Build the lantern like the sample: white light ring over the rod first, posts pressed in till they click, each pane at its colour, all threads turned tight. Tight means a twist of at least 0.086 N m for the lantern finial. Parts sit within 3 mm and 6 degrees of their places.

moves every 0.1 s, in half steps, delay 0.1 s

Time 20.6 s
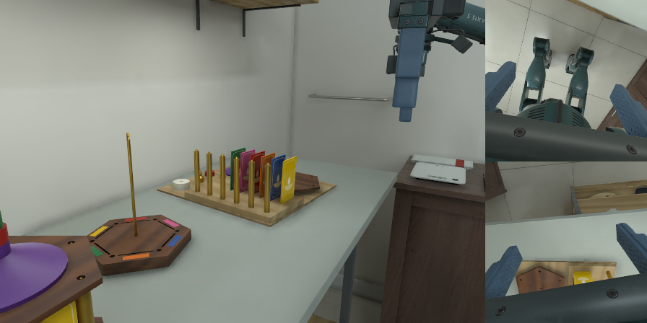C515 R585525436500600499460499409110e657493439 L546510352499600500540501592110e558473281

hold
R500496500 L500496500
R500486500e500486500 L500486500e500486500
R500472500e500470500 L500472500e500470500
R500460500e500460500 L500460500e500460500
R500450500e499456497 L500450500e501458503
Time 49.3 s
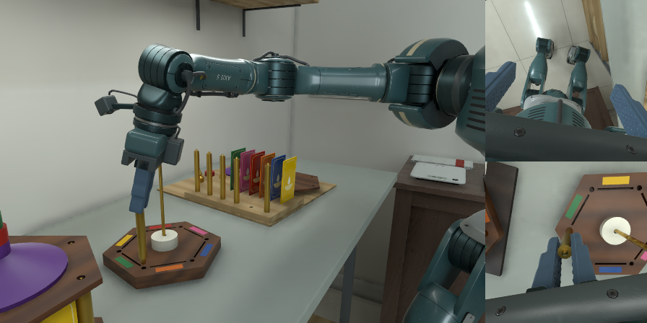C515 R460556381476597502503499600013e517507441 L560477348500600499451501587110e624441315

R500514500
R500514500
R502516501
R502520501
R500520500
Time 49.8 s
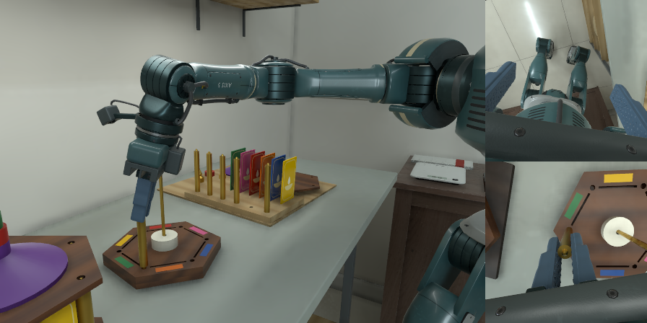C515 R460559381476597502503499600013e517509442 L560477348500600499451501587110e624441315

R500520500
R500528500
R499534502
R499536502
R499532502500500496500
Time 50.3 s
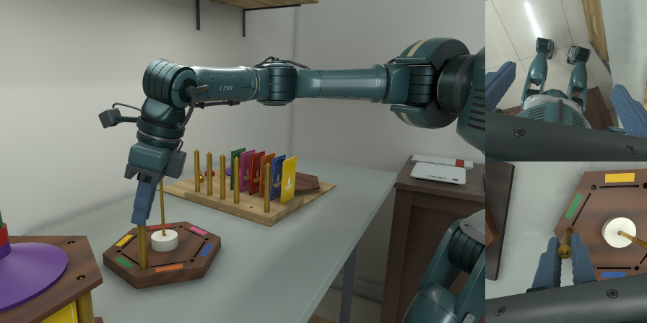C515 R460561381475597501504499600013e517510442 L561476348500600499451501587110e624441315

R499524502
R502514501
R502506501
R502498501
R502496501
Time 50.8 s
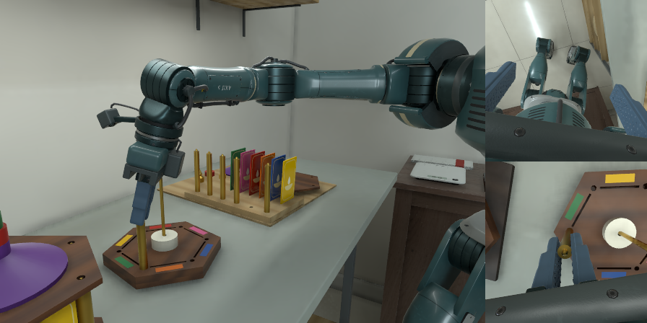C515 R459561381476597501504499600013e517510442 L560477348500600499451501587110e624441315

hold
hold
R502500501
R502502501500500500516
R502504501
hold
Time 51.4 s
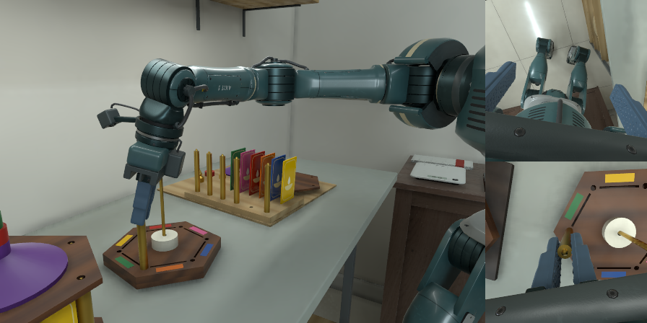C515 R460561381476597502503499600018e517510442 L560476348500600499451501587110e624441315

hold
R500496500
R500478500
R500454500
R505432504
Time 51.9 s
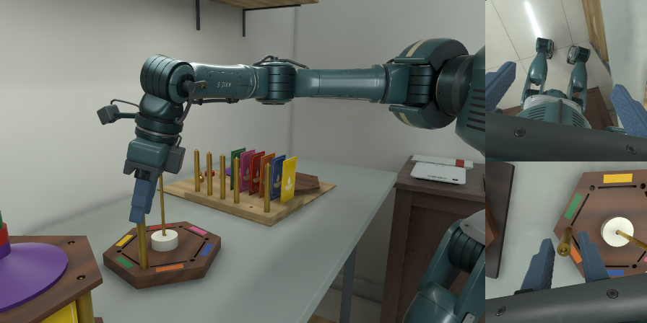C515 R460558381476597501504499600029e517509442 L560477348500600499451501587110e624441315

R515424514
R544450539500504500500
R569486560501508498500e510492587
R579504571501510498500e516498596
R583504573500508500500
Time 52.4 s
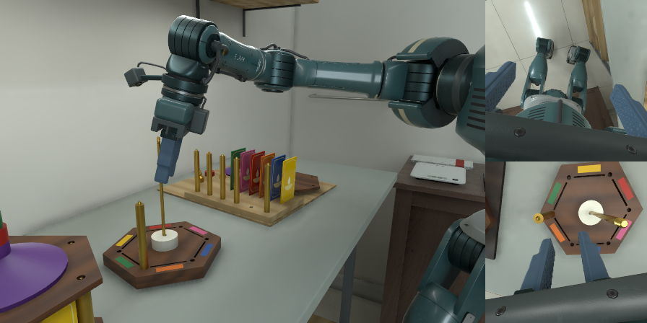C515 R468545389476597502506499600029e518503453 L560476348500600499451501587110e624440314

R583504573501508498500
R582504570499508497500
R584506571499510497500
R580504574501510498500
R573502579501508498500
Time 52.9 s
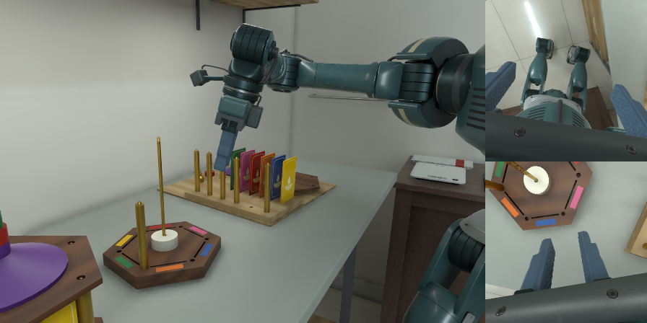C515 R492546410475597504515500599029e526505477 L560477348500600499451501587110e624440314

R561504587501508498500
R538504596501510498500
R516502601501510498500
R494502601500508500500
R477502600500508500500
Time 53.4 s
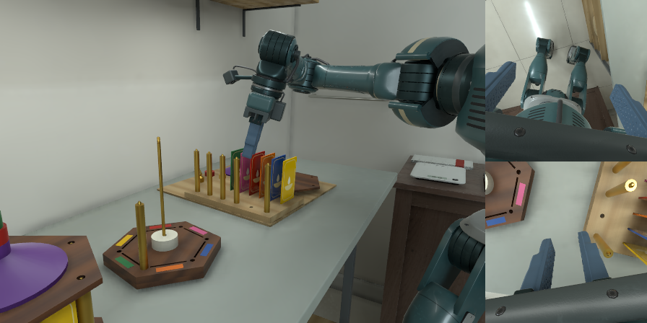C515 R503546436476597506523500597029e542507499 L560477348500600499451501587110e624440314

R469504596500508500500
R469508587502506501500
R479520559
R489530528500502500500
R496522509
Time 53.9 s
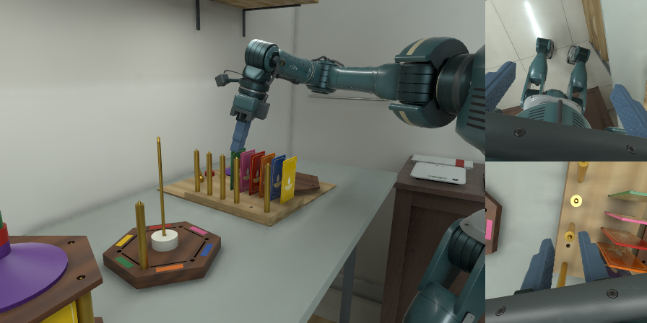C515 R496549457476597507528500596029e557508509 L560476348500600499451501587110e624440314

hold
hold
hold
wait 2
R500512500
R499526497503500499500
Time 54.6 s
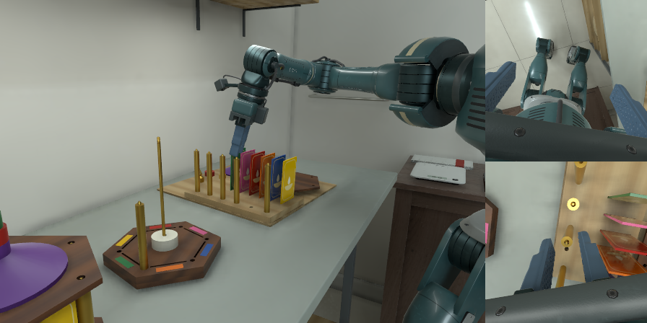C515 R496551458476597507528500596029e558508510 L560477348500600499451501587110e624440314

R499534497
R500536500
R502532501
R502524501
R500514500
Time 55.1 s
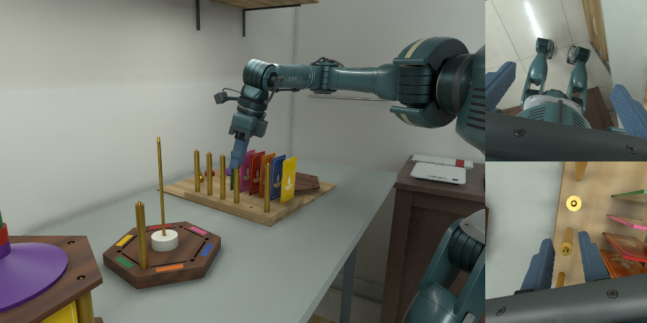C515 R496559457476597509528498596029e558508510 L560477348500600499451501587110e624440314

hold
hold
R500500500500500500471
hold
hold
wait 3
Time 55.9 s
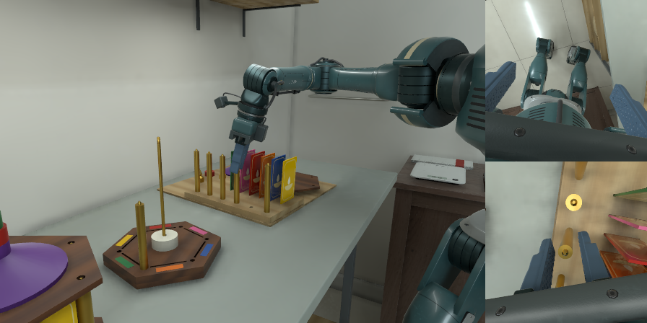C515 R496561457476597509528498596026e558508510 L560477348500600499451501587110e624440314

hold
hold
hold
hold
R500480500
R498460499
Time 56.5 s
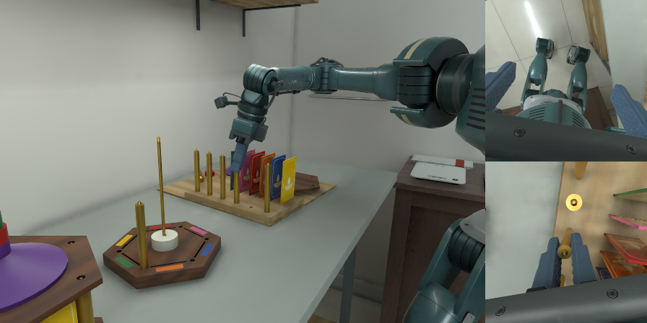C515 R496561457476597509528498596013e558508510 L560477348500600499451501587110e624440314

R494446495500498500500
R487446485500492500500
R468462460500480500500
R448480437500470500500
R438490426500466500500
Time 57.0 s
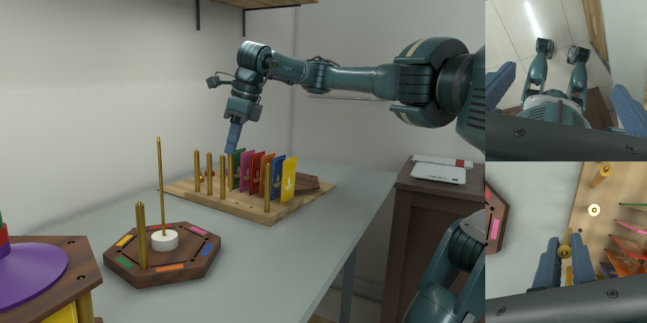C515 R491549451476597506518499598013e553508507 L560476348500600499451501587110e624440314

R437492423500464500500e433492446 Le500502500
R437492423499464502500e439486442
R437488423501464503500
R439492424499464502500
R439492424499464502500
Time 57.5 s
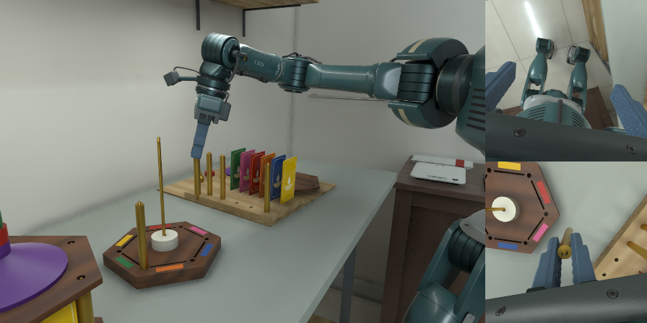C515 R475547432476597498487499599013e535506491 L560476348500600499451501587110e624441314

R437492423499464502500
R437490423499464502500
R437490423499464502500
R437490423501464503500
R436490425501464503500
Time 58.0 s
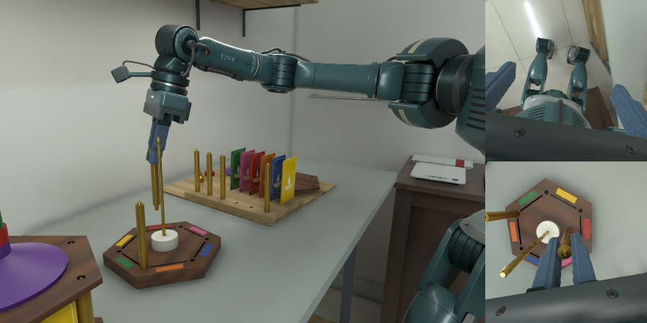C515 R457544409479597488451500587013e522505470 L560477348500600499451501587110e624441314

R439496429499466502500
R455524445499474502500
R472554467501482503500
R485560486
R495546497500498500500
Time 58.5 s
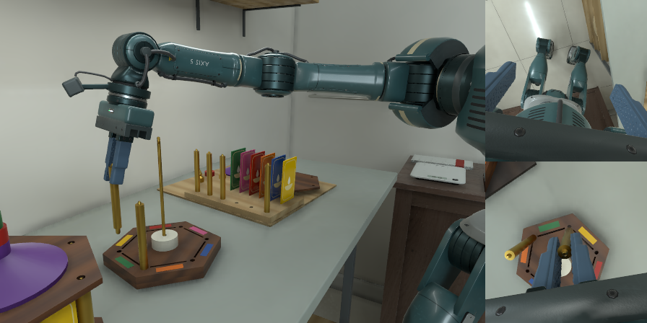C515 R445551394482597484431500573013e517505446 L560477348500600499451501587110e624441314

R500524500
R502508501
hold
hold
R499500502498500499500
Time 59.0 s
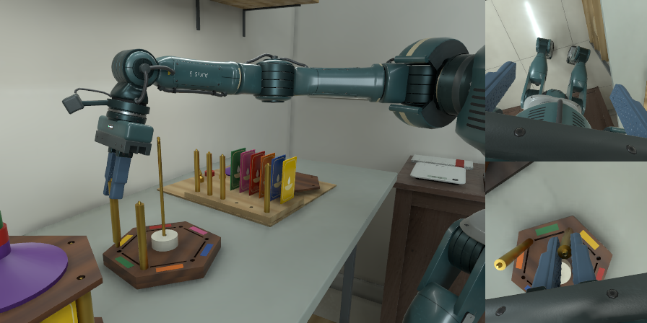C515 R445556394482597484431500572013e517508446 L560477348500600499451501587110e624441314

R501500503497500496500
R501506503
R502512501
R501514498
R500514500
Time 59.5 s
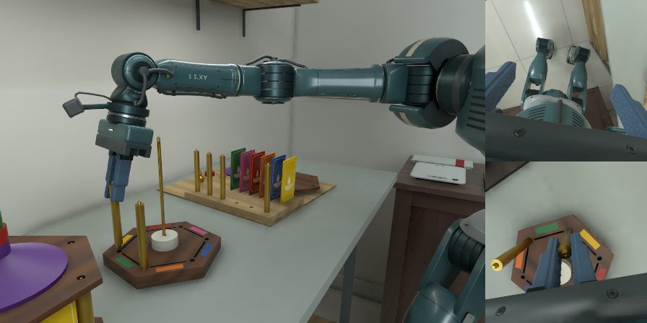C515 R445558394484597482431502572013e517509446 L560477348500600499451501587110e624441314

R500516500
R500518500
R500518500
R500518500
R500528500
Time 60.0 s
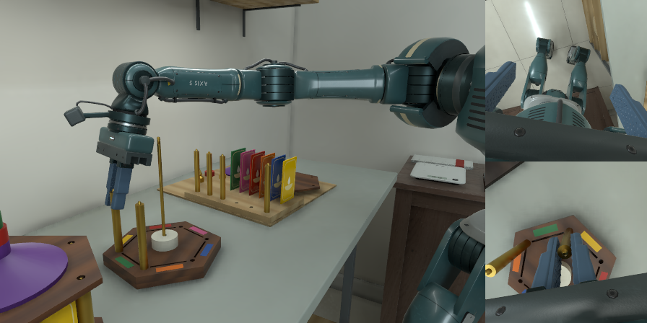C515 R445561394483597482431502573013e517511446 L560476348500600499451501587110e624441314

R500534500
hold
hold
R501524503
R501514503
R501504503
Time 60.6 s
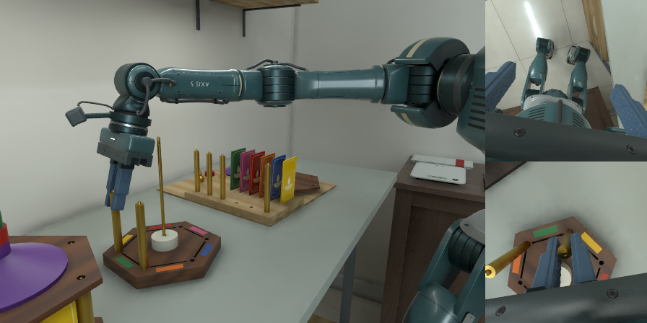C515 R445561394482597482431501573013e517511446 L561476348500600499451501587110e624441314

R501498503
R502496501
hold
hold
R502498501
R502502501500500500516
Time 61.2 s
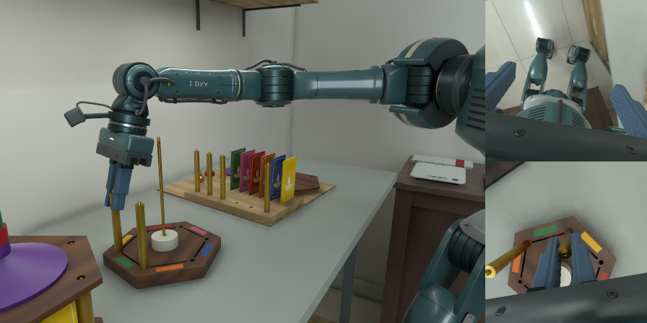C515 R445561394483597482431501572013e517511446 L560476348500600499451501587110e624441314

hold
R500502500501500498500
hold
R500496500
R499478502
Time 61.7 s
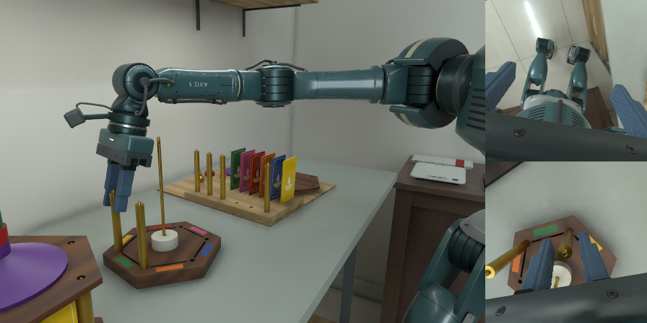C515 R445561394484597482431502572029e517511446 L560477348500600499451501587110e624441314

R501456503
R504432506
R511424519
R530450548500496500500
R548486576500492500500
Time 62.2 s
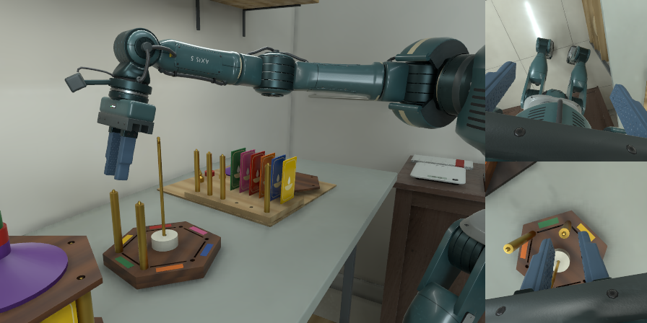C515 R447546397483597482431502572029e517505448 L560477348500600499451501587110e624441314

R557502589500492500500
R559504590501492498500e539504609
R557502589501490498500e547504602
R557502589499490497500e551504593
R559504590499492497500
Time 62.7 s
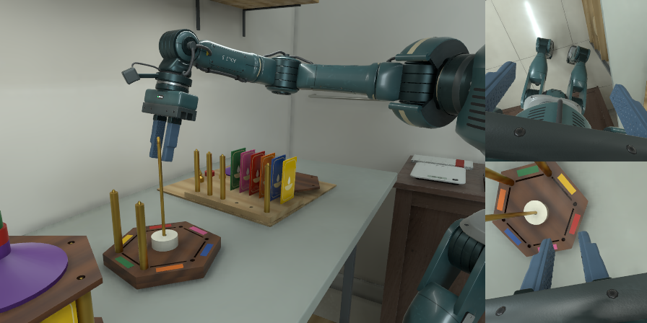C515 R462545421484597481425501566029e526506477 L560476348500600499451501587110e624440314

R560504588500492500500
R565502582500490500500
R576502572501490498500
R589502551501490498500
R598502531501490498500
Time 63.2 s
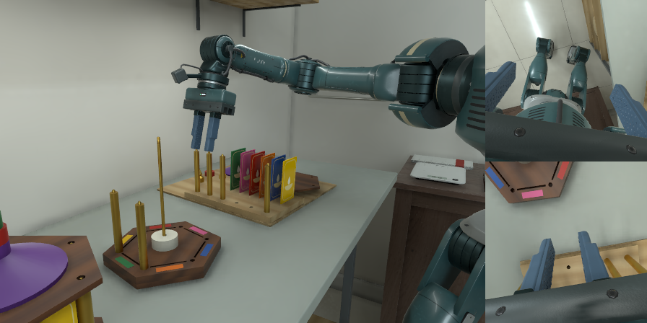C515 R478545442485597480420501561029e543508499 L560476348500600499451501587110e624441314

R604502510500492500500
R605502493498492499500
R603504485499492497500
R592508484499494497500
R563520488
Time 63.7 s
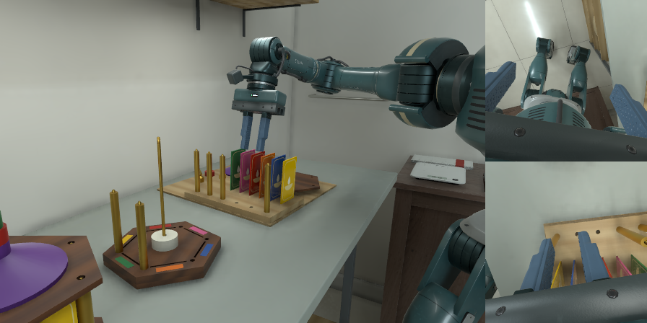C515 R507546444487597479416500554029e561508511 L560476348500600499451501587110e624441314

R532530493
R511522496501498498500
hold
hold
R500500500
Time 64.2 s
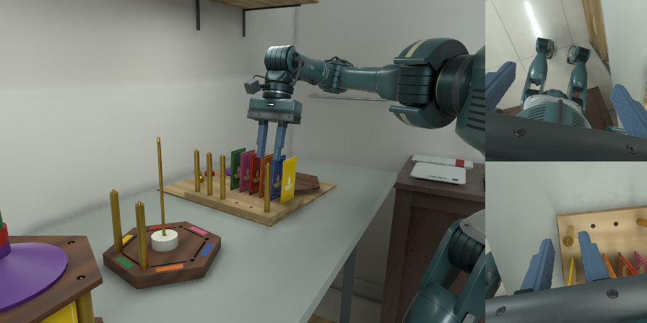C515 R514550443487597479415500552029e567508514 L560477348500600499451501587110e624441314

R500504500
R498514499
R498526499
R500534500
R502536501
R500532500e502506501 Le501500498
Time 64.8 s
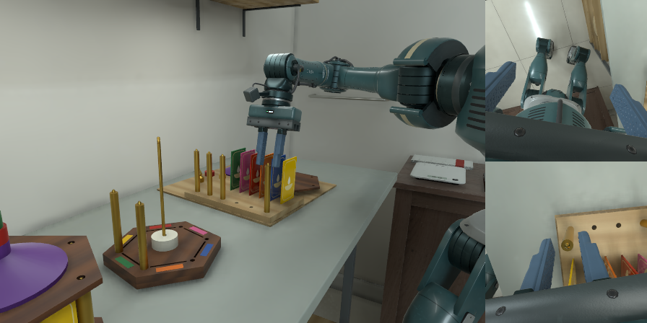C515 R513555443488597479415500552029e567507514 L560477348500600499451501587110e624441314

R500526500
R501514498
hold
R500500500
R500500500500500500471
